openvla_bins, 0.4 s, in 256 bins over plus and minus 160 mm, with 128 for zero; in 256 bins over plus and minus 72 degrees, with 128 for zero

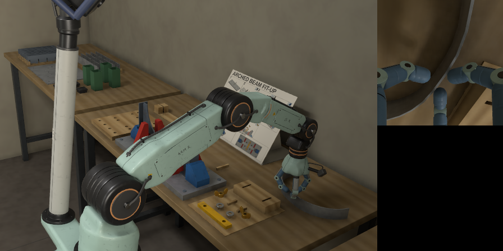R 352 234 1533, -4 91 40, -91 13 -38, 24, tips 0 -22 133, 17 9 133, -16 9 133. Base. Camera 1706, 4 -92 -40

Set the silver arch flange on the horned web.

128 135 131 128 128 128 17 128 132 128 123 125 128 133 125 128 128 128 128
